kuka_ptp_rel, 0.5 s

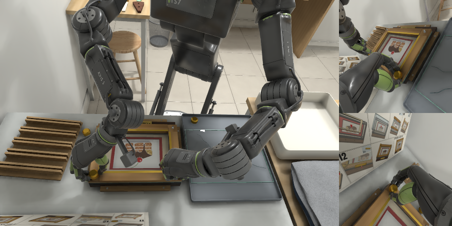R joints 70 0 -87 51 36 -87 103, 619 -48 857, 1 0 -100, 68 -73 0, 20, tips 15 29 124, 24 64 125, 6 65 125, -9 42 56, -22 42 51. L joints 47 27 -39 68 80 -87 -73, 521 160 857, -1 0 -100, 8 100 0, 20, tips 15 -30 124, 24 -66 126, 6 -64 125, -10 -42 56, -22 -42 51. Torso joints 457. Base. Camera 828 210 1452, -64 -20 -75, -39 92 9

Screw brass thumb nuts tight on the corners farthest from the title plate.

R: PTP_REL {A1 2.52, A2 17.14, A3 -5.46, A4 17.57, A5 9.47, A6 32.51, A7 -42.91}
R: GRIP(31.2)
R: SET_thumb({thumb_x 0.2, thumb_y -4.6, thumb_z -0.3})
R: SET_index({index_x 0.1, index_y 3.4, index_z 0.1})
R: SET_middle({middle_x 0.0, middle_y 3.1, middle_z 0.1})
R: SET_ring({ring_x -0.2, ring_y -0.9, ring_z 8.1})
R: SET_little({little_x 0.4, little_y -1.5, little_z 6.4})
L: PTP_REL {A1 -16.52, A2 2.52, A3 8.30, A4 26.66, A5 -33.61, A6 14.11, A7 61.37}
L: GRIP(31.5)
L: SET_thumb({thumb_x 0.7, thumb_y 5.2, thumb_z 0.2})
L: SET_index({index_x -0.4, index_y -2.8, index_z 0.1})
L: SET_middle({middle_x 1.0, middle_y -5.5, middle_z 0.2})
L: SET_ring({ring_x 0.1, ring_y 2.7, ring_z 8.3})
L: SET_little({little_x 0.1, little_y 1.1, little_z 5.7})
